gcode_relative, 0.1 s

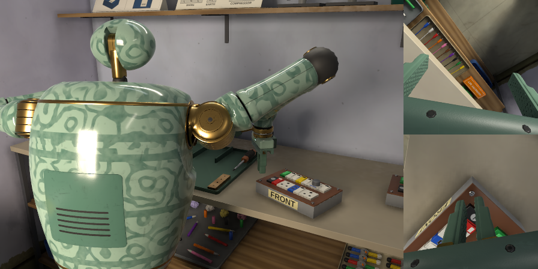R 418 -360 93, 1 -1 -100, 96 29 0, 13. L 438 351 125, -1 0 -100, -37 93 0, 110. Base. Camera -736 -374 595, 93 18 -31, 18 -98 -2

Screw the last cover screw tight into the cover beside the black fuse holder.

T1 G91 G1 X-5.1 Y-7.3 Z15.1 A0.0 B-0.1 C4.2 S39.5
